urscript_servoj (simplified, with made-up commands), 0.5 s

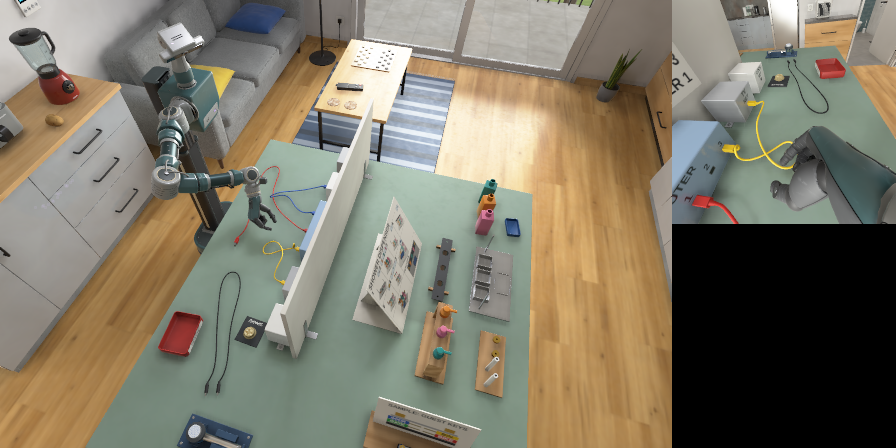R joints 91 68 -113 115 -143 84 -5, 536 -368 943, 64 2 -77, -17 -97 -16, 13, tips 15 27 124, 15 66 125, 6 43 74, -10 40 66, -21 39 59. Torso joints 720. Base. Camera 1097 -1254 2289, -18 57 -80, 96 29 -1
servoj([1.5849, 1.1929, -1.9681, 2.0109, -2.4982, 1.4744, -0.0933])
rq_move(222)
set_thumb([0.015, 0.027, 0.124])
set_index([0.015, 0.066, 0.125])
set_middle([0.006, 0.043, 0.074])
set_ring([-0.010, 0.040, 0.066])
set_little([-0.021, 0.039, 0.059])
set_torso([0.720])
set_base([0.000, 0.000, 0.0000])

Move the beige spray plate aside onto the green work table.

servoj([1.6076, 1.0730, -2.0237, 1.9397, -2.5325, 1.5991, -0.0962])
rq_move(223)
set_index([0.015, 0.066, 0.126])
set_middle([0.006, 0.044, 0.074])
set_little([-0.021, 0.038, 0.059])
set_base([0.000, 0.000, 0.0002])
